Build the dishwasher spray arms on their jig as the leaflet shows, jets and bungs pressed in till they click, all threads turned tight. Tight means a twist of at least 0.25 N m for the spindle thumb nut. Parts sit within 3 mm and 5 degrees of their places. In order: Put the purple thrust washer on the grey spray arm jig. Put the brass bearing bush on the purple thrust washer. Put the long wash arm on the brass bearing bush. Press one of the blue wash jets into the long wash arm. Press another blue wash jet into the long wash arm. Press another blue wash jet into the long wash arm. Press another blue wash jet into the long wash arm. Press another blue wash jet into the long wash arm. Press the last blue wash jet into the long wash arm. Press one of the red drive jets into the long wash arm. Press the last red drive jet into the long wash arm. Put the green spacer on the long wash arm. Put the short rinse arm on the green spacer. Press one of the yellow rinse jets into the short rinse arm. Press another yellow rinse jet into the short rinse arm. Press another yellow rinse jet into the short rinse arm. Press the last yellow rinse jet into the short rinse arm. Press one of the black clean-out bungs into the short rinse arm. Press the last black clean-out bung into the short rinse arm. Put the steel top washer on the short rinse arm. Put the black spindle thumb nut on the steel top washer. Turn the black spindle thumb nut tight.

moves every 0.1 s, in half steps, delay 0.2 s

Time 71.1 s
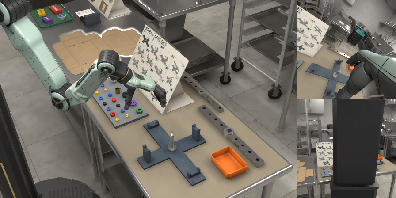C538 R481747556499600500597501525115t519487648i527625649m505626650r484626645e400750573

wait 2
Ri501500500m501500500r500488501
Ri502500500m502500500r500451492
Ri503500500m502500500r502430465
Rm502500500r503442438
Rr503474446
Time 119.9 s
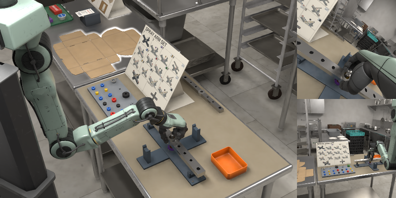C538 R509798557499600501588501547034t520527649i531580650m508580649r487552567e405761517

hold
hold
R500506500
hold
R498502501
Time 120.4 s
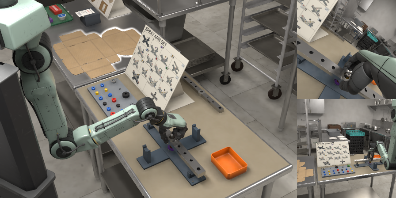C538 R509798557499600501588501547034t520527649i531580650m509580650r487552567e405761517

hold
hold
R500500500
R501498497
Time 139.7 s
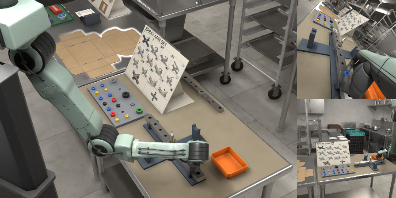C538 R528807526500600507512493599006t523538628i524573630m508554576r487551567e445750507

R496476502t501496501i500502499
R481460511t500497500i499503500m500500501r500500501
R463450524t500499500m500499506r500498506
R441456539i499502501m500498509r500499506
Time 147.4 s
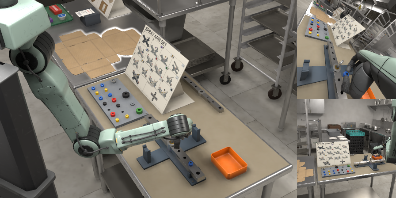C538 R518793540500600508521492597005t522539628i525572631m508554576r487551568e433756512

R517528481
R508516489
R503508496
hold
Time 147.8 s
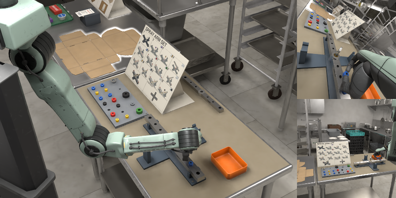C538 R524800534501600508521492597005t523539629i525572631m508554576r487551568e437754510

R500500500497500499500
hold
hold
R495504504
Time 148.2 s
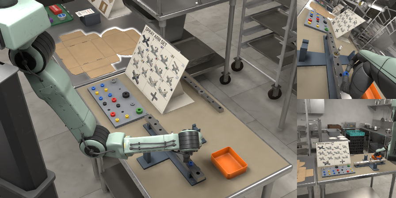C538 R524801533501600506521493597005t523539629i525572631m508554576r487551568e437754511

R493508508
R494510510
R496510506
R497510504
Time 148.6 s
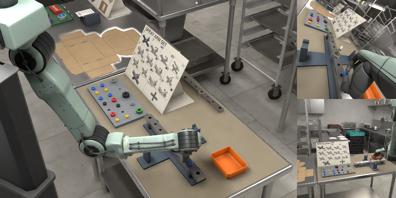C538 R523802535501600506521494597005t523539629i525572631m508554576r487551568e436755511

R499510503
R500510500
R500508500
R500510500
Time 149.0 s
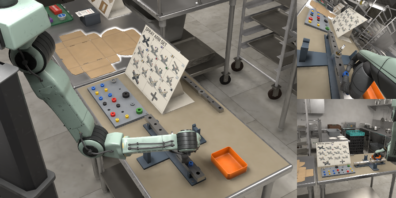C538 R523804535501600506521494597005t523539629i525572631m508554576r487551568e435755511

R500510500
hold
R500508500
hold
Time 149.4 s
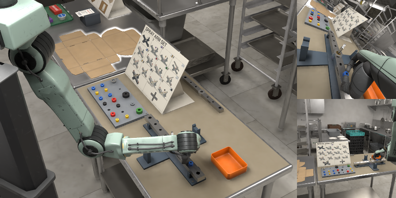C538 R523805535501600506521493597005t523539628i525572630m508554576r487551568e435755511

hold
R500512500t502517491i502485492
R498516501t502519490i502483491
R498518501
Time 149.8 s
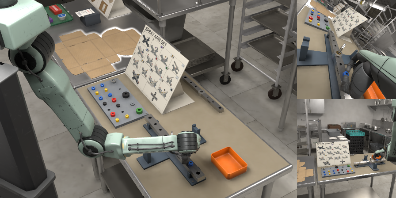C538 R523805535501600506521493597005t523539628i525572630m508554576r487551568e435755511

R498522501t502520490
R500522500
R500520500
Rt501519491i504481490
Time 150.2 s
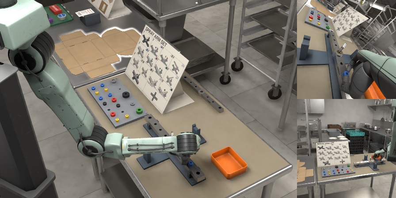C538 R523806535502600507521493597005t524539628i524572630m508554576r487551568e435755511

R500520500
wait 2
R500514500
R500508500t501514494i503486493
R500504500t500505498i501495498
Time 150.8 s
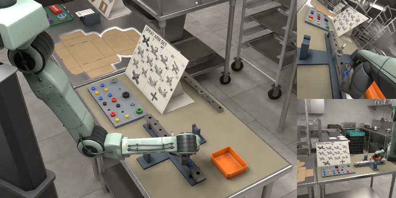C538 R523806535502600506521493597005t523539628i524572630m508554576r487551568e435755511

R500500500t500499500i500500499
R500498500i500501500
R500496500t500499500i500501500
R500486500t500499500i500501500
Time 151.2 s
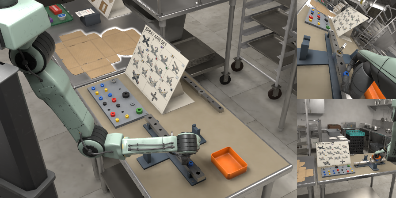C538 R522806535501600506521494597007t523538628i524573630m508554576r487551568e435755511

R499472503t500496501i499503500
R497452512t500497500i499504500m500499504r500499503
R492436526t499499500m500498508r500498507
R483438554502502499500i500502500m500498509r500497508
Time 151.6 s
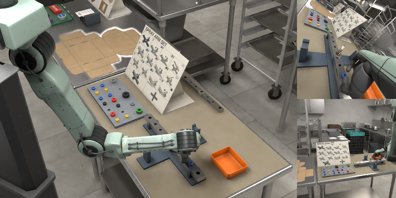C538 R522800536501600506521494597012t523534629i524576630m508554577r487551568e435755512

R474450581502504499500m500500507r500499507
R465462596501506502500m500500505r500499505
R461470600501508502500m500500504r500500503
R458480599503508501500
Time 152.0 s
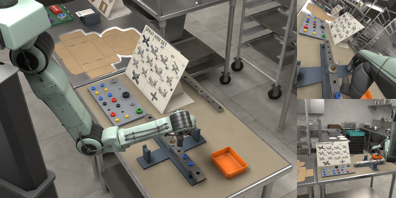C538 R517788552502600506524494597011t522535628i523578630m508553587r487548578e431757516

R456484598502508499500r500500501
R453488597502508499500
R450490596502508499500
R447494594503508501500
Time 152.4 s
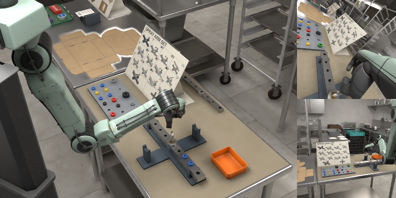C538 R507784574502600506531494595011t522535628i524578630m508552589r487548580e423759521

R444496593503508501500
R441500592502508499500
R439500591502508499500
R435504588503508501500
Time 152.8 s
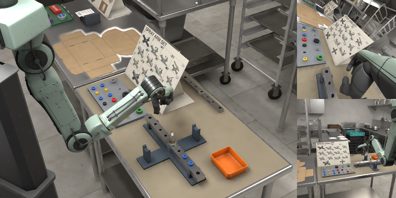C538 R495783595503600506537494593011t522535628i524578630m508552589r487548580e416760524

R434506586502508499500
R431510583502508499500
R428512582503508501500
R427516579503508501500
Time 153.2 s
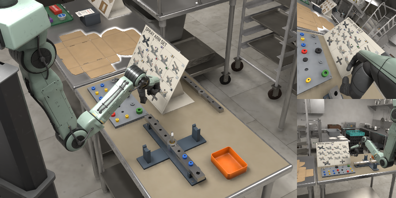C538 R480784614503600505543494590011t522535628i524578630m508552589r487548580e411760526

R426518577502508499500
R424520573502508499500
R423524572501508502500
R422530570501508502500
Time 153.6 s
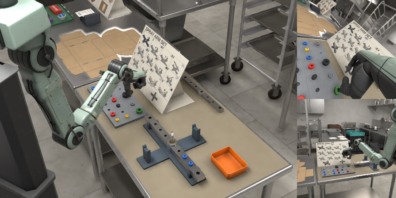C538 R463788631504600505549493587011t522535628i524578630m508552589r487548580e408760529

R422534565502508499500
R426536559502506499500
R433538549
R446538536501502502500
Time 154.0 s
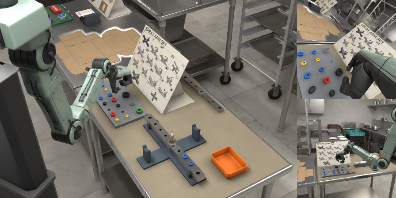C538 R446796645504600505554493584011t522535628i524578630m508552589r487548580e405760534

R462534527
R476524516
R486514509
R493506503
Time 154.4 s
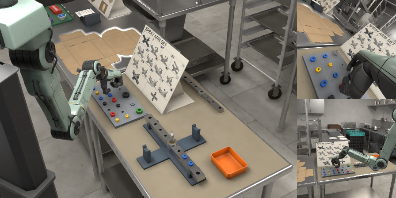C538 R437803652504600505555494583011t522535628i524578630m508552589r487548580e404759537

R498502501
hold
hold
hold
R498510505
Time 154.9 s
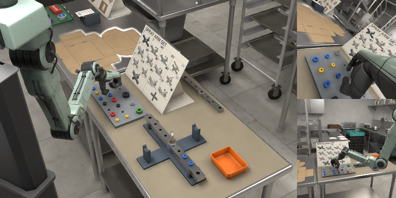C538 R436804652504600505555494583011t522535628i524578630m508552589r487548580e404759537

R495520513
R493524514
R494528511502500499500
R497530508
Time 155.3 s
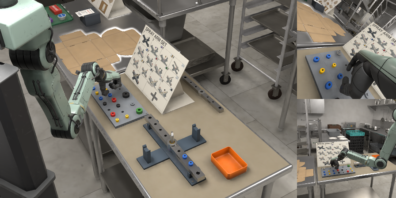C538 R435808654504600505555494583011t522535628i524578630m508552589r487548580e404759539

R499530503
R500524500
R499518498t500501500i500499500
R499510498t500505500i500495500
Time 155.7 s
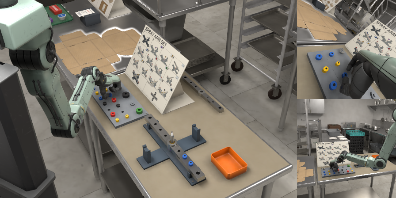C538 R435814655504600506555493583011t522535628i524578630m508552589r487548580e404759539

R500504500
Ri501495500
Rt500499499i500498499
Rt500504497i501493496m500500497r500501497
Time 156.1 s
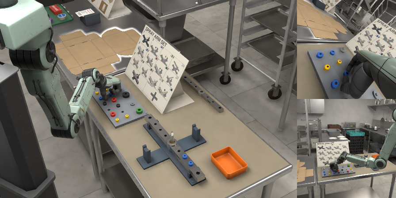C538 R435815655504600506555493583006t522539629i524574631m508552589r487548580e404759539

R500502500t501510495i502489494m500500496r500500496
R500500500t501513494i502488494m500500496
R500486500t502513495i502488495m500500496r500500497
R503472496m500500496r500500497
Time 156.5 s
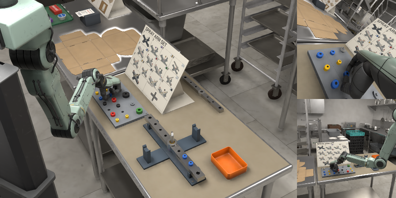C538 R435815655504600506555493583004t522539627i524572629m508552585r487548576e404759539

R509450487t502514495m500500496r500500497
R519432474t502514494m500500496r500501497
R533424453m500500496r500501497
R545428437
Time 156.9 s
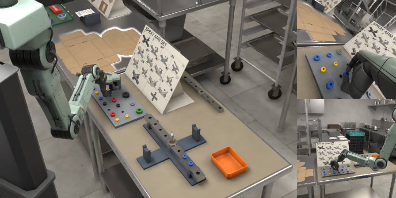C538 R437805652504600506555492583004t522539628i524572630m508552580r487549572e404759537

R553436429m500501497r500501497
R556444423
R559452419
R561456418m500501499r500502498
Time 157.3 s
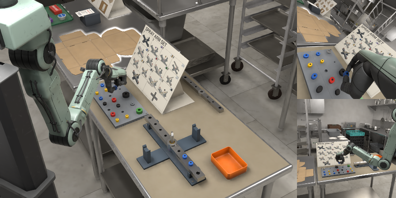C538 R448790637504600507555492583005t522539628i524572630m508553576r487550569e404761528

R562462416
R563466413
R563470413
R565474412
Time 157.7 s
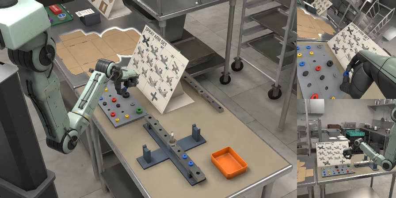C538 R461781619504600507555492583005t522539628i524572630m508554576r487552567e403761521

R564478410
R564482410
R566486409
R566490409
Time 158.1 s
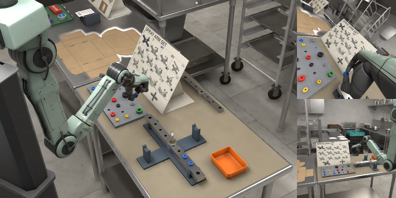C538 R475776600504600507555492583005t522539628i524572630m508554576r487552567e403761518

R567494411
R567498411
R568506409
R566512409
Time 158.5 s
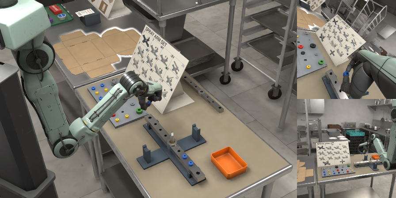C538 R490775580504600507555492583005t522539628i524572630m508554576r487552567e406761519

R564520410496502500500
R563530413
R559542419
R555552423
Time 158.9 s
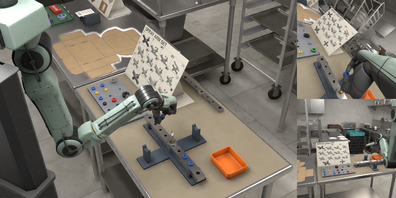C538 R504779561504600506555493583005t522539628i524572630m508554576r487552567e413761518

R546562434
R539568446
R527562463
R518550476
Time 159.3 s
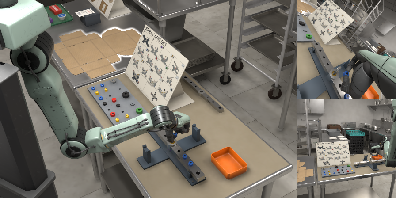C538 R515792546503600506555493583005t522539628i524572630m508554576r487552567e418760516

R509536487
R505522491
R501510497
R500502500
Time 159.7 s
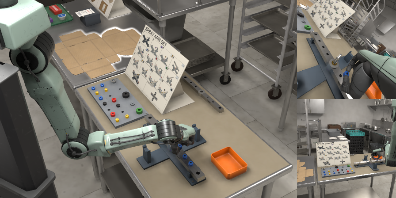C538 R518801542503600506555493583005t522539628i524572630m508554576r487552567e418760515

hold
hold
hold
R498504505
R497508512
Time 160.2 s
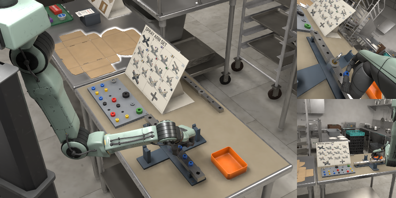C538 R518801542504600506555493583005t522539628i524572630m508554576r487552567e418760515

R495510513
R496512511
R498512505
R498510501
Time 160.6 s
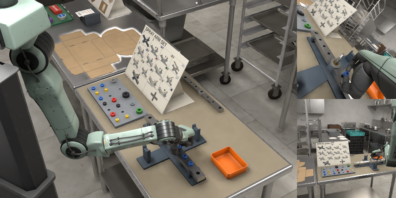C538 R517804545504600506555493583005t522539628i524572630m508554576r487552567e417760515

R500508500
R500508500
R500510500
R500510500
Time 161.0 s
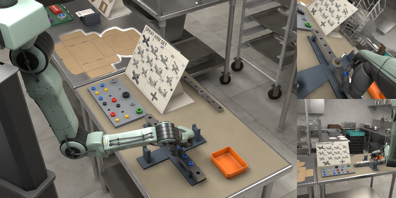C538 R517805545504600506555493583005t522539628i524572630m508554576r487552567e417760515

hold
hold
R500512500t503517491i503485492
R500516500t503518491i503484492
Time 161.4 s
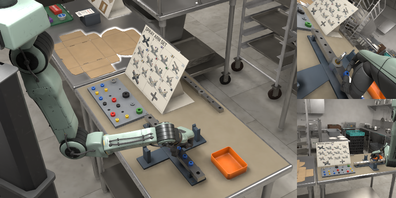C538 R517805545504600506555493583005t522539628i524572630m508554576r487552567e417760515

R498518501
R498522501
R499524503
R498520501t502518492i504483491
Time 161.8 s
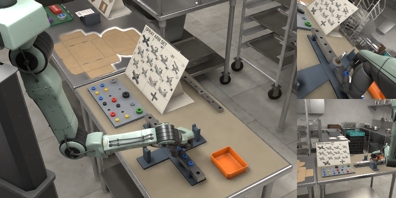C538 R517807545504600506555493583005t523539627i524572630m508554576r487552567e417760515

R498520501
hold
Rt502517493i493485492
hold
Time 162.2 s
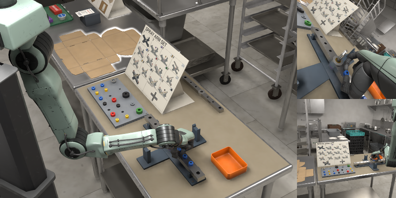C538 R517807544504600506556493583003t521540626i536570629m508554576r487552567e417760515

R499516503
R504512500i498483490
R504508500t505513495i499486492
R501504502t500504499i497495498
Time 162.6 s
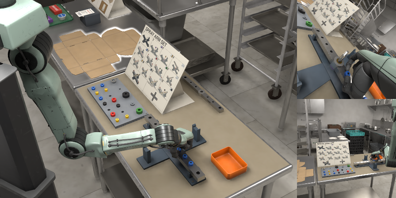C538 R517807545504600506555493583004t520540627i531572630m508554576r487552567e417760515

R499500503t498500500i495502500
Rt499499500i499501500
R502496499t500499500i500502500
R502486499t500498500
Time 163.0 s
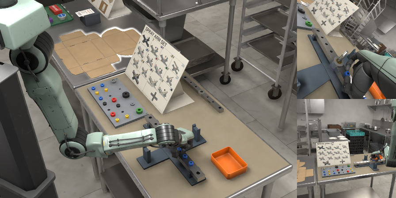C538 R517807545504600506555493583005t518539627i529573630m508554576r487552567e416760515

R500474500t500497500i500503500
R498452501i500504500m500500501r500499501
R497430504t502499501i498503500m500499506r500498506
R483426519t503499501i496502500m500498509
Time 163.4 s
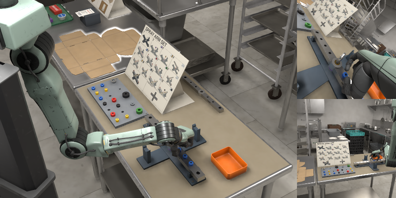C538 R517801545504600506555493583010t518536627i529576631m508554576r487552567e417760515

R465436539t503499501m500498509r500499506
R447456560t502499501i497500500m500500507r500499506
R435474573i498500500m500500505r500499506
R428486578r500499504
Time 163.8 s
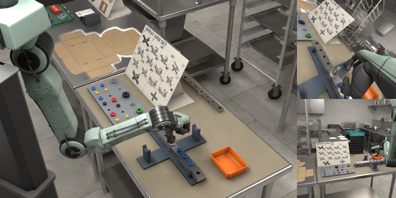C538 R510787553504600505555493583011t521535628i525578630m508552586r487550575e414761517

R428492578r500499502
R430496577
R432498576
R431500579
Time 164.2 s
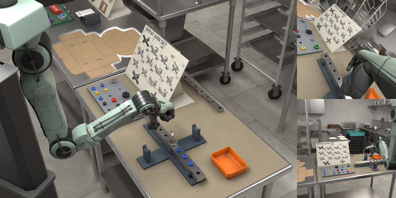C538 R494785570504600505556494583011t522535629i524578630m508552589r487548579e402761517

R429502580
R428504578
R430504577
R430506577503498501500
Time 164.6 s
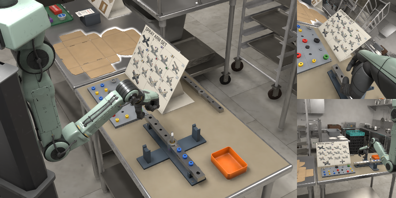C538 R478785587504600504556494583011t522535629i524578630m508552589r487548579e396761513

R431508579
R430512577
R431512579
R433514578
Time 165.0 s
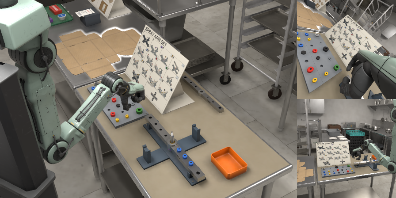C538 R462787604504600505555494583011t522535629i524578630m508552589r487548579e396761512

R433516578
R430520577
R432522576503500501500
R434526575
